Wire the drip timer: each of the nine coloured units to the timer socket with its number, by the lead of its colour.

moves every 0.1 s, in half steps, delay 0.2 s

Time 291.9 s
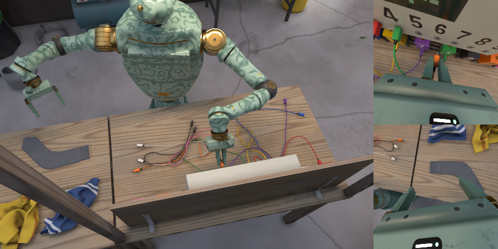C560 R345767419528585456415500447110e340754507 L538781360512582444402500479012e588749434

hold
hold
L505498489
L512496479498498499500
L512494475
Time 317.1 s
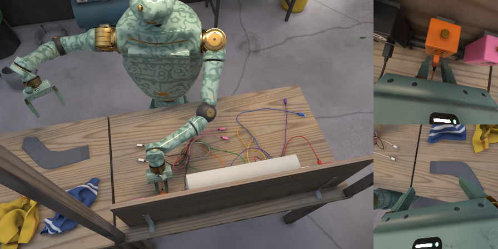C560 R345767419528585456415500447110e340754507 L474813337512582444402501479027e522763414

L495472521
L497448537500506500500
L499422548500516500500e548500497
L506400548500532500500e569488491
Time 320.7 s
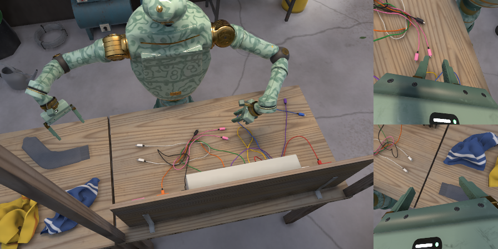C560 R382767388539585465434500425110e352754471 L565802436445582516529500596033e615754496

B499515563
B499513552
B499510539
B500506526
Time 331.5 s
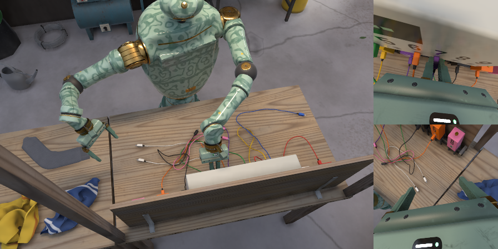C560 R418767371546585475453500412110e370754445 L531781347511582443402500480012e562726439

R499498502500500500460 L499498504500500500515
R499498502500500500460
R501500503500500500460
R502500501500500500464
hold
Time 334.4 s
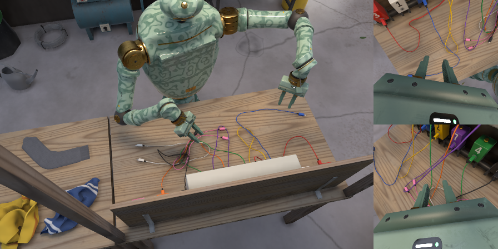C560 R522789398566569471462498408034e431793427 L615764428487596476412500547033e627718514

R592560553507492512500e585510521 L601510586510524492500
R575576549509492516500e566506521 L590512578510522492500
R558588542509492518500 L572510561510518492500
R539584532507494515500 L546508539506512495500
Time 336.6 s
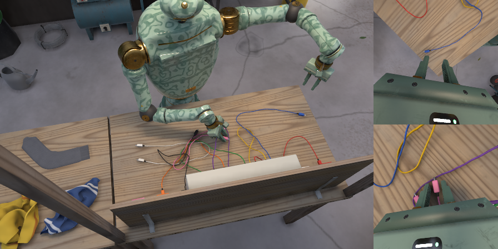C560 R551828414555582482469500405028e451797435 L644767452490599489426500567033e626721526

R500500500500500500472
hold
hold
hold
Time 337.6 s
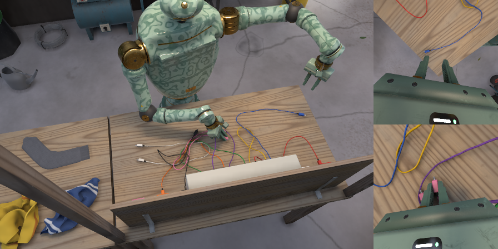C560 R551828414555582482469500405013e450796434 L644767452490599489426500567033e626721526

R499498497e499454427
Re504450430
R494498501e502456443
R484494506e490474469
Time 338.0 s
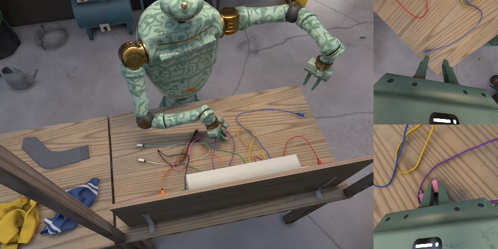C560 R551828414555582482469500405013e449789419 L644767452490599489426500567033e626721526

R473482508
R465458512500502500500
R464432510500508500500
R472404505500520500500
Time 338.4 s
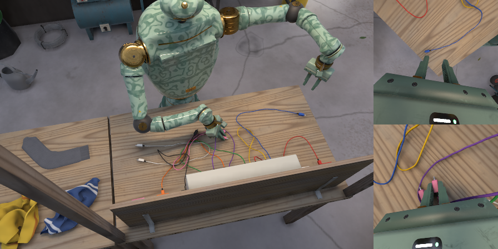C560 R547826416555582482469500405013e445782410 L644767452490599489426500567033e626721526

R480380501500534500500e528490490
R485368497499544502500e556486492
R488364489499548497500e571474488
R497366479498548489500e572466486
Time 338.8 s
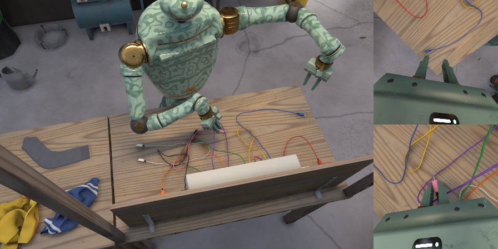C560 R541804417551582474453501412013e450780408 L644767452490599489426500567033e626721526

R508378460497546479500
R523402434495540468500
R530422409493536461500
R526438394491532467500
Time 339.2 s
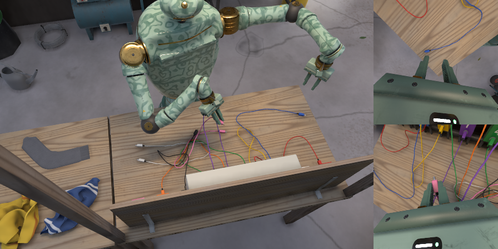C560 R541778411548577457427507432013e460774405 L644767452490599489426500567033e626721526

R516448385493528476500
R502458383496526485500
R482468384497526493500e479468471
R452482392499524502500e466474472
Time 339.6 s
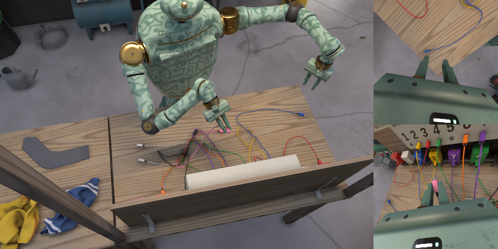C560 R546766388551564443416521449013e459769401 L644767452490599489426500567033e626721526

R425502408505522511500e454484478
R403522429511520522500e451492486
R401542450516520530500e460496492
R416562464521520536500
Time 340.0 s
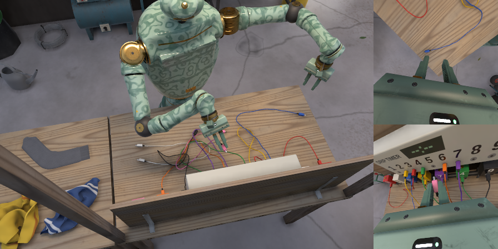C560 R535764367538567436408518465013e450764396 L644767452490599489426500567033e626721526

R442566468522518532500
R472552466514512519500
R495530472503506507500
R501514484500502500500
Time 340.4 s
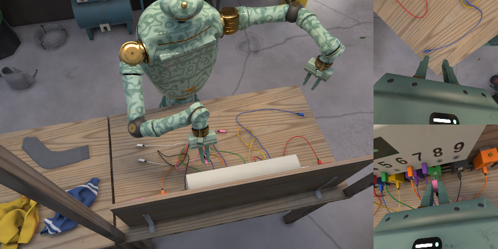C560 R520776359515581443403502477013e447765396 L644767452490599489426500567033e626721526

R500506493500502500500
R499502497
hold
hold
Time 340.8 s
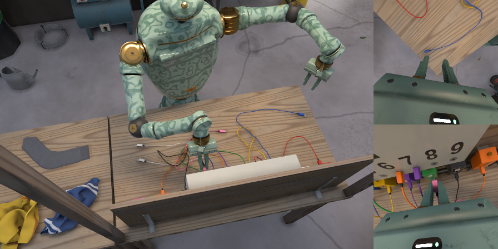C560 R519780355511582444402500481013e448765396 L644767452490599489426500567033e626721526

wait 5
R499498502
hold
hold
R498496489
R496492478
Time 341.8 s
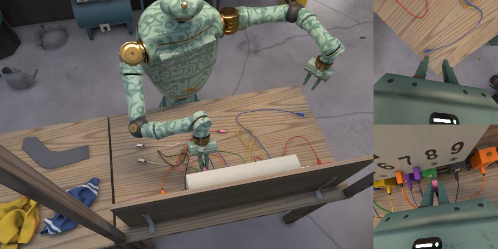C560 R519780355511582444402500481013e448765396 L644767452490599489426500567033e626721526

R495490472
R495492475
R499498477498500499500
R502502479
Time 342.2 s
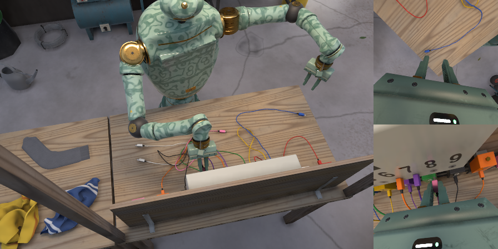C560 R519779350511582444402500481013e448763395 L644767452490599489426500567033e626721526

R505502479
R505498479
R503498478
R504500476
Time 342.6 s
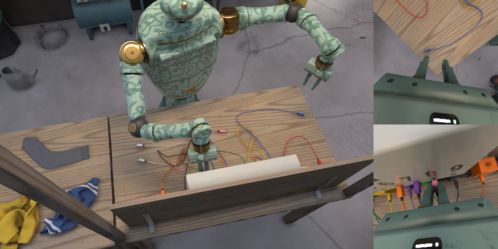C560 R519779346511582444402500481013e448762394 L644767453490599489426500567033e626721526

R502500482498500499500
hold
R498500492
R497500501
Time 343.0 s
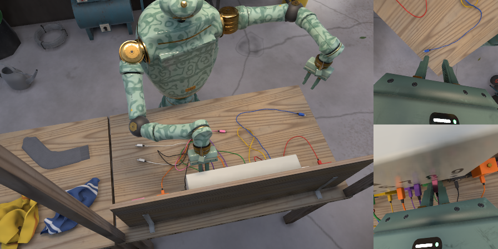C560 R519779345511583445402500481013e449761394 L644767453490599489426500567033e626721526

R499498502
R499498502
hold
hold
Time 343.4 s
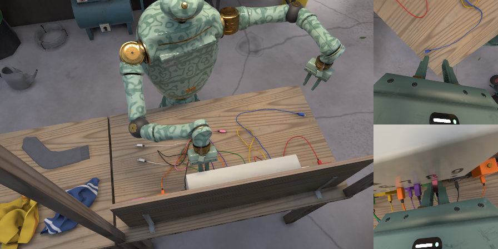C560 R519779345511582444402500481013e449762394 L644767452490599489426500567033e626721526

R499498502498500499515
hold
R499500502
hold
R499498502
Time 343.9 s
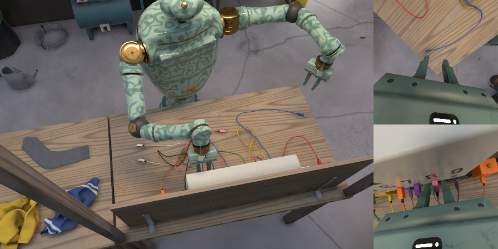C560 R519779345512582444402501481028e448762394 L644767452490599489426500567033e626721526

R497484515
R496466531500498500500
R500450553500492500500
R505446574500482500500
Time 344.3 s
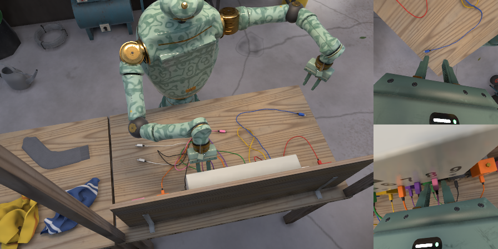C560 R519776348512582444402501480028e448762394 L644767452490599489426500567033e626721526

R523468593500470500500
R537498605502458501506
R545518611501454503500
R545526611502456501500
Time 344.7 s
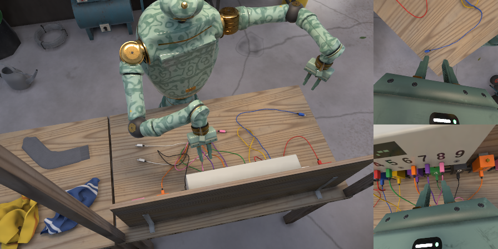C560 R522769364521581446407500464028e448761394 L644767452490599489426500567033e626721526

R545534608502456501500
R543542607500456500500
R543550604500456500500
R542556601503458499500
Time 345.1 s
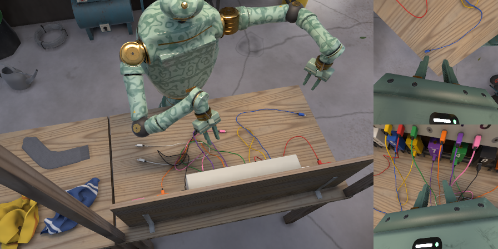C560 R531775387536582455423499436034e450767398 L644767452490599489426500567033e626721526

R540562598502458501500
R538566594500456500500
R533576586501456498500
R527588577503454499500
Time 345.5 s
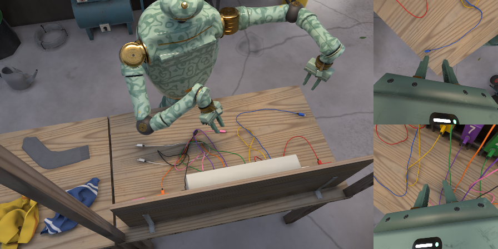C560 R540788408548582469447499415034e453776405 L644767452490599489426500567033e626721526

R521598558502456501500
R515600542500458500500
R507582522501468498500
R502554508501482498500
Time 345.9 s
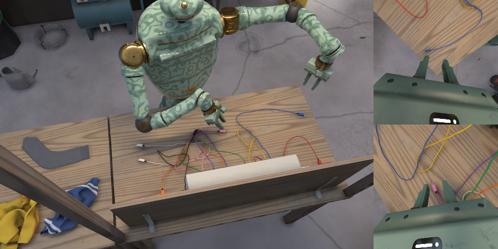C560 R547810423556582488481499402034e449784413 L644767452490599489426500567033e626721526

R499532502500490500500
R498516499
hold
R499502502
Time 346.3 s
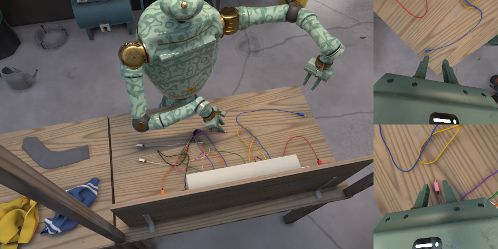C560 R547818425557582493490499401034e446785413 L644767452490599489426500567033e626721526

hold
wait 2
R502524501502500501494
R504546505
R502548504
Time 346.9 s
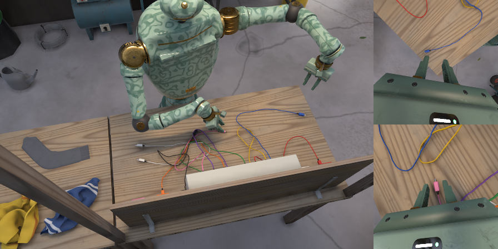C560 R547818425557582493490499401031e446786414 L644767452490599489426500567033e626721526

R501534503
R500520500
R499508502501500498500
R497504501
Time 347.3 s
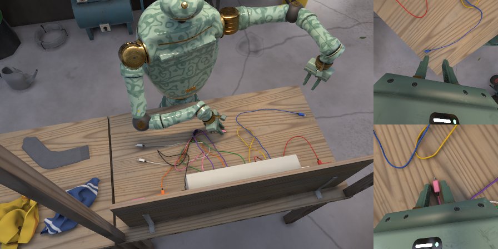C560 R548827425557582494490500401028e446788416 L644767452490599489426500567033e626721526

hold
R500500500
R500498500500500500472
R500498500
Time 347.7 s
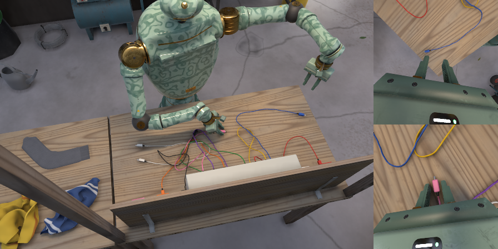C560 R548828425557582494490500401028e445788417 L644767452490599489426500567033e626721526

hold
hold
hold
hold
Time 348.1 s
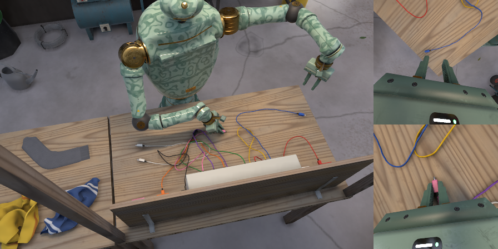C560 R548828425557582494490500401013e445788417 L644767452490599489426500567033e626721526

R490478500
R482452502500502500500
R479420503500514500500
R483394503499528502500
R491376503499542502500
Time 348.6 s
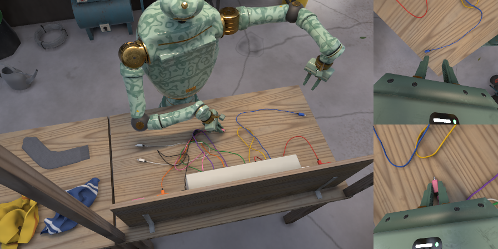C560 R545822425557582494488501401013e444787415 L644767452490599489426500567033e626721526

R497368501498552499500
R496374492498554499500
R489382485502554501500e591478509
R467410463504544498500e538446451
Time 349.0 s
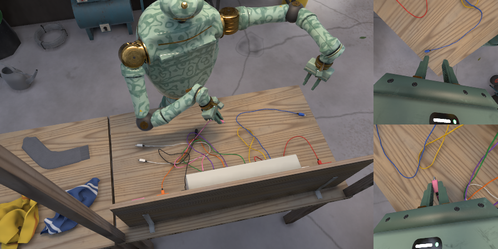C560 R543796426552582476458501409013e457787418 L644767452490599489426500567033e626721526

R440438435506530495500e465422399
R417468416508520496500e409426399
R407482412509516497500
R407490417507514497500
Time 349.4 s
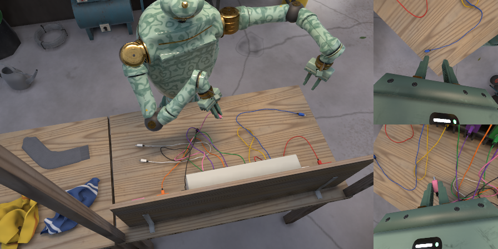C560 R534779416546582466435505424013e453774403 L644767453490599489426500567033e626721526

R406494418506512499500e380494498
R404496417503512499500e385494509
R403496419503514499500e388490515
R402494421503514499500e392482520
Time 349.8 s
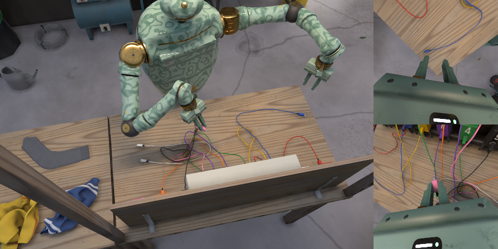C560 R514777398544583466428510431013e428772401 L644767453490599489426500567033e626721526

R402492423501514498500e398478525
R401492425500514500500e405474529
R401492425500516500500e413470532
R398490426499516502500e419466534
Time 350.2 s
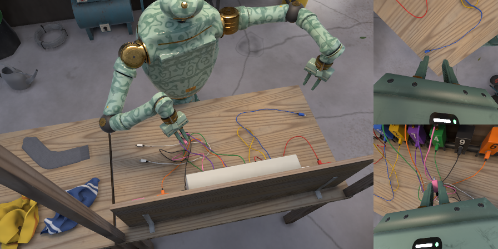C560 R496776383542583463423512438013e411769405 L644767452490599489426500567033e626721526

R398490430499516502500e427466535
R395496431498520503500e435470538
R397510434497522505500e449480540
R405534440495522507500e466504542
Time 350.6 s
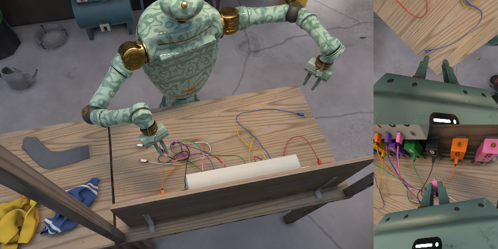C560 R474774367538583459416512447013e393762413 L644767452490599489426500567033e626721526

R416562450494524505500
R434590462494524508500
R452608474493522510500
R472610474494520508500e530566535
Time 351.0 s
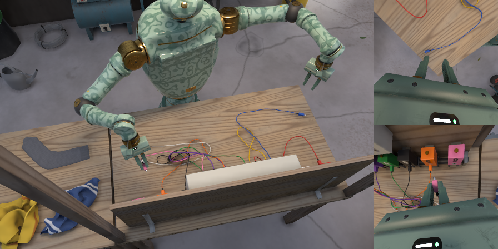C560 R452784353526582450407507463013e385764424 L644767452490599489426500567033e626721526

R484608467495520507500
R495582465497516505500
R503550468498510503500
R507526478500506500500
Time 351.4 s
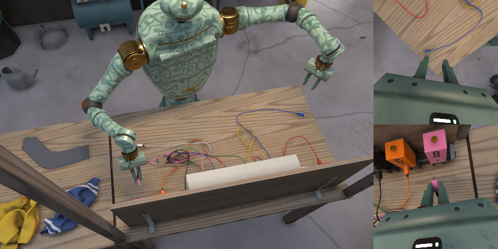C560 R446806346514582445403501476013e391776429 L644767452490599489426500567033e626721526

R507514486500504500500
hold
hold
R502500501
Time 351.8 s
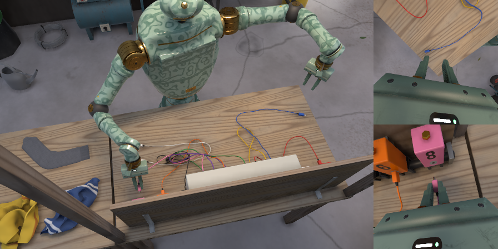C560 R447811341511582444402500481013e395778428 L644767452490599489426500567033e626721526

hold
hold
hold
R501498488
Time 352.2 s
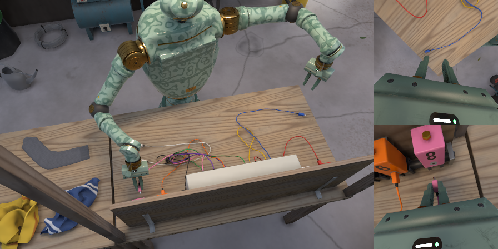C560 R447811341511582443402500481013e395778427 L644767452490599489426500567033e626721526

R500498476
R499498470
R499498470
R501500474
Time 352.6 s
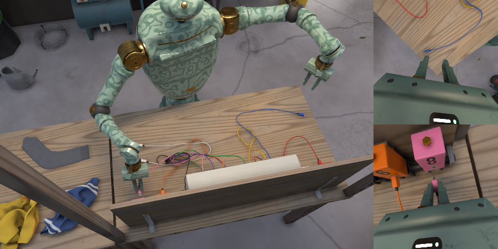C560 R447811338511582444402500480013e397778426 L644767452490599489426500567033e626721526

R504502481
R505502482
R505498479
R506498477
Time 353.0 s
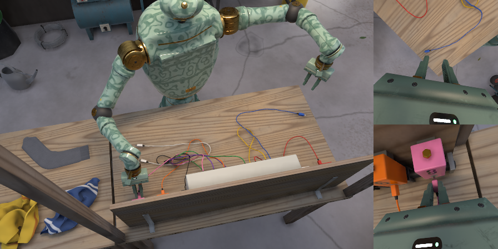C560 R447811332510582444402499481013e400778422 L644767452490599489426500567033e626721526

R505500475
R506500477497500498500
R503500485
R502500494
